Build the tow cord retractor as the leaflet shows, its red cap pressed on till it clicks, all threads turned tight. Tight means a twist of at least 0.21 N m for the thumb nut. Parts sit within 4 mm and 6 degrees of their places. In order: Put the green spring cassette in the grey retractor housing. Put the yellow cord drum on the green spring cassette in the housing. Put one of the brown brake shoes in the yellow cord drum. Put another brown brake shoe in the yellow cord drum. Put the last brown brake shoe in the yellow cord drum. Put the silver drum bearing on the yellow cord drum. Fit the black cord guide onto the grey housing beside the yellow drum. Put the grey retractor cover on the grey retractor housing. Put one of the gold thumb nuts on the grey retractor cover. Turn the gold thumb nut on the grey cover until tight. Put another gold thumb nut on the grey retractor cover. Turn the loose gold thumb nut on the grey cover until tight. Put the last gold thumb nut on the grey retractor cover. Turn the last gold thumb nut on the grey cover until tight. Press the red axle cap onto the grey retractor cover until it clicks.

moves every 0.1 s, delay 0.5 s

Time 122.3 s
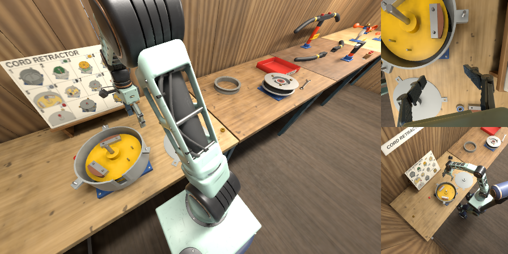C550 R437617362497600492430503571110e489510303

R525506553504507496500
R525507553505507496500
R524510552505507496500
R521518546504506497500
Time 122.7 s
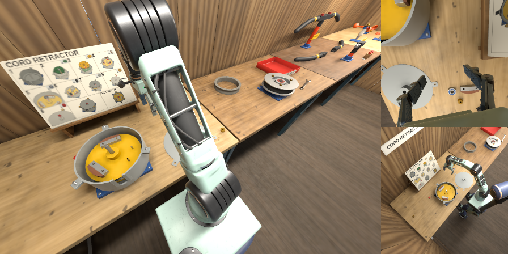C550 R448620386503600498438503578110e486516314

R517527539504505498500e495531525
R510533523
R503533509502501499500
R500522501
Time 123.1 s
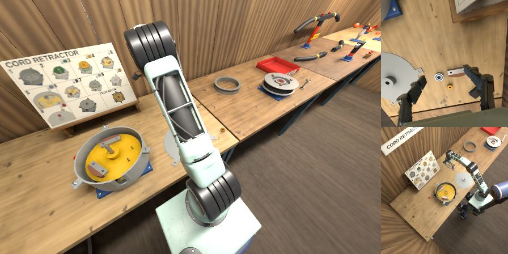C550 R458623409509600503447502585110e484527327

R499511499
R499504499
R499502500
hold
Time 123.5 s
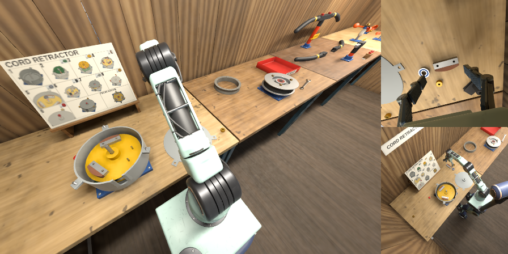C550 R465635423512599506452501588110e483540338

R500500500
hold
hold
R496506501500499500500
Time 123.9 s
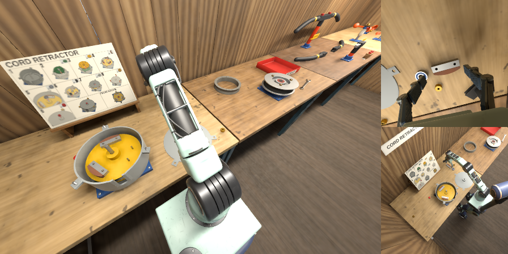C550 R465640423513599507453500588110e482542339

R493512501
R494515501499499500500
R497514501
R499512501
R500509500
R500505500
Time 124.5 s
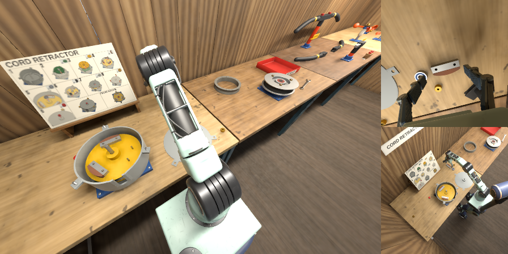C550 R464641423512599507452500588110e481542340

hold
hold
R500500500500500500467
hold
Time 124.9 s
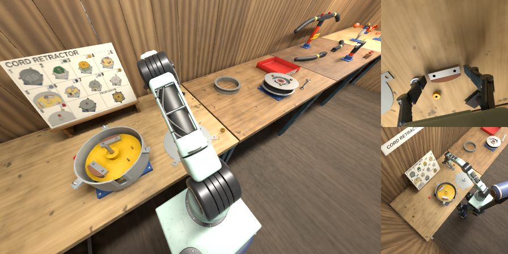C550 R462647424513599506451501587110e480546341

hold
hold
hold
hold
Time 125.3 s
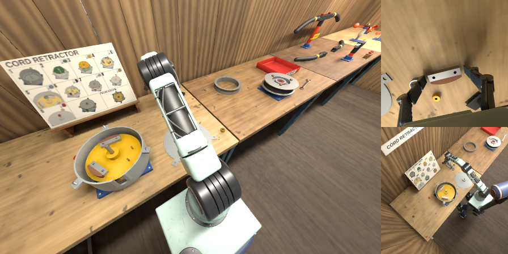C550 R462648424512599506451501587110e480547342

hold
hold
R500484500
R500468498
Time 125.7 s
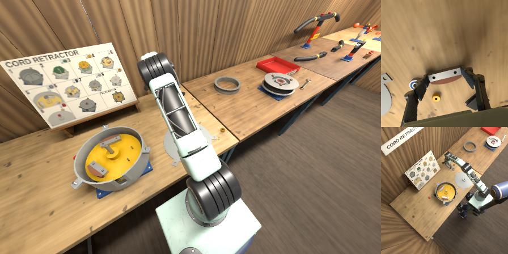C550 R462648424513599506451501587089e480547342

R498457490501501500500
R495456479500503500500
R491463463500505500500
R488473451499507500500
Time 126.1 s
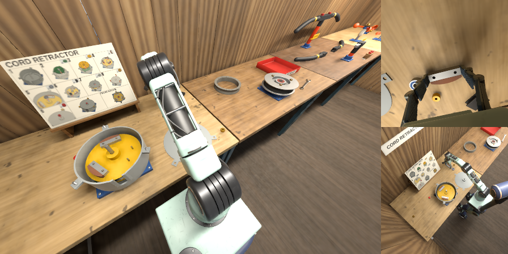C550 R462648423513599506451501587089e480547342

R486482444499507500500e495466459
R486486443499508499500
R486488441499508499500
R486488443499508500500
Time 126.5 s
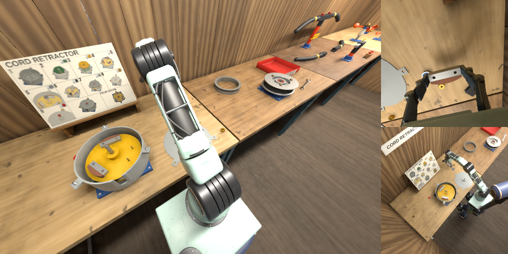C550 R461630417512599506454500589089e482537335

R486489442499508500500
R486488442499508499500
R485488443499508499500
R486488443499508500500
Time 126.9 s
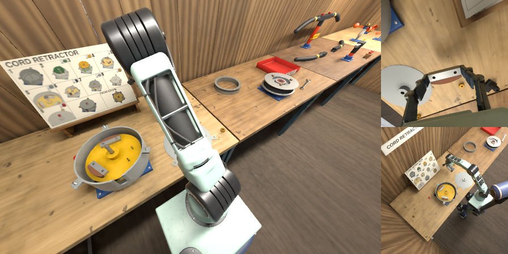C550 R455622393513599505464500593089e481521318

R486488443499508500500
R486488442499508500500
R485488442499507500500
R485489443499507500500
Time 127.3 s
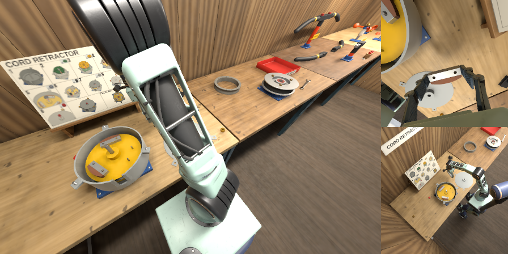C550 R450617368514599504475500597089e484511301

R486493444499508500500
R487500448499507500500
R491513465499505500500
R495524482
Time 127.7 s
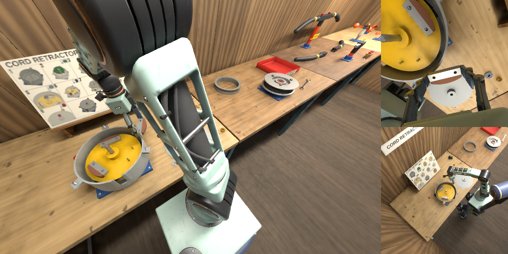C550 R444612343514599502487500599089e491504288

R498521495
R499510499
R500504500500500500500
R500503501
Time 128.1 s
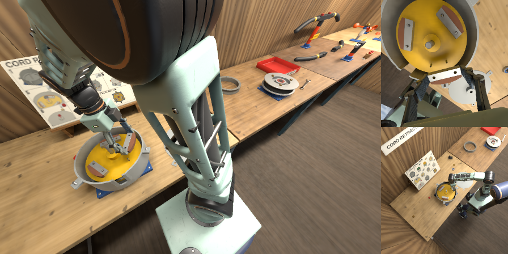C550 R438611320513599501497500600089e497502281

R500503501
R500502500
R500501500
R500501500
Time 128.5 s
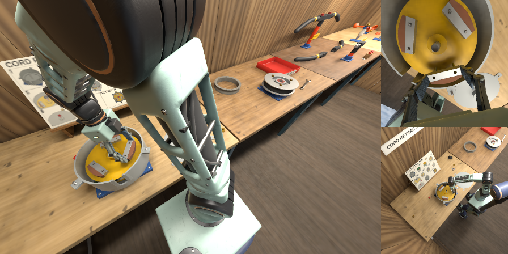C550 R438618317514599500499501600089e494502281

hold
hold
hold
R498504501
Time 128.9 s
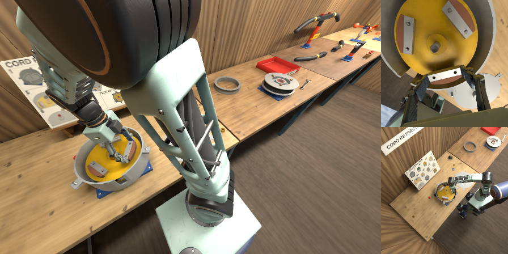C550 R438619317514599500499500600089e493503281

R497508502
R498508501
R499506500
R500503500
hold
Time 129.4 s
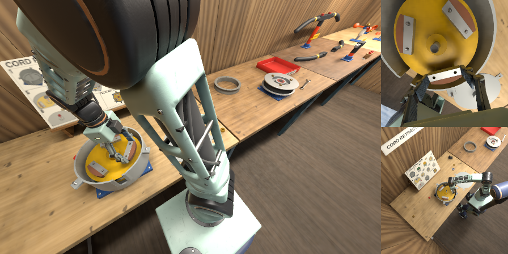C550 R438620317514599500499500600089e493503281

hold
R500503500
R500508500
R500510500
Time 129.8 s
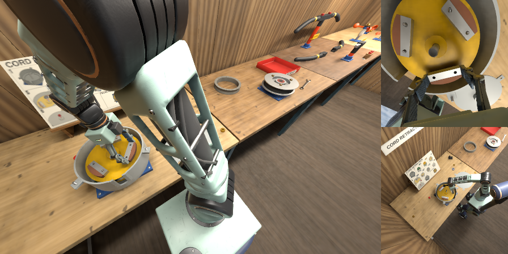C550 R437623318514599500499500600089e490504282

R500509500
hold
hold
R500502500501499500513
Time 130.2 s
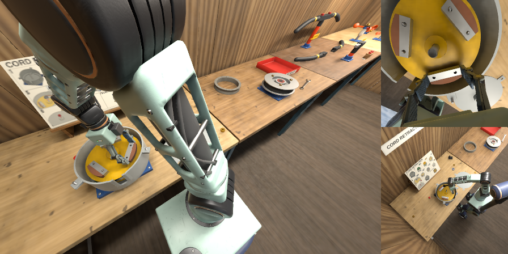C550 R437624318514599500499500600089e490504282

hold
hold
hold
hold
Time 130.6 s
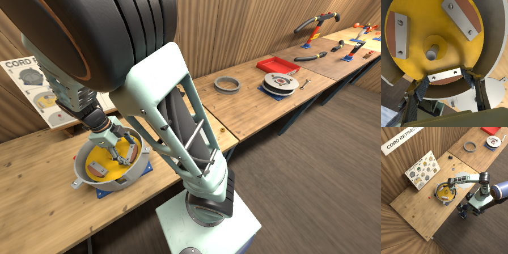C550 R437627318514599499499501600089e488505283

hold
R500485500
R501469502500501501460
R504459509500502501460
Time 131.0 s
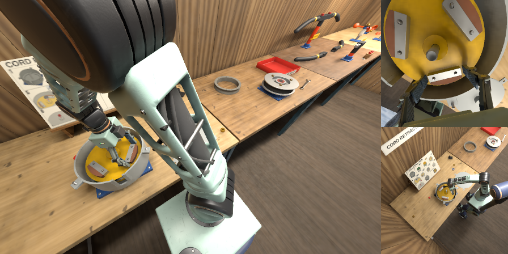C550 R437627318514599500498500600103e488505283

R509461519500503500460
R516476534500506501500
R523495546500508502500
R526509552500509502500e493503512
R525514552501509502500
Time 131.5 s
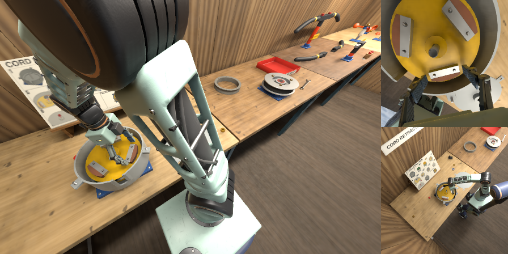C550 R437621318513599500498500600102e492503282

R524515550501508502500
R525515553501508502500
R525515552501508502500
R525515551502509502500
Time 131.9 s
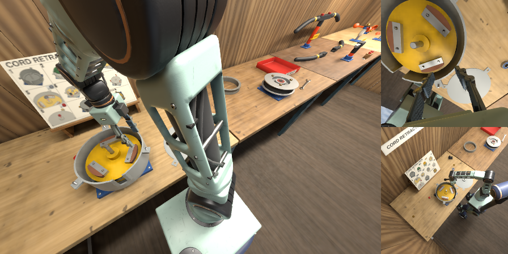C550 R443610332511599499506500600062e498502283

R525515551502509502500
R524515552501509502500
R524514552501508502500
R525515553502508502500
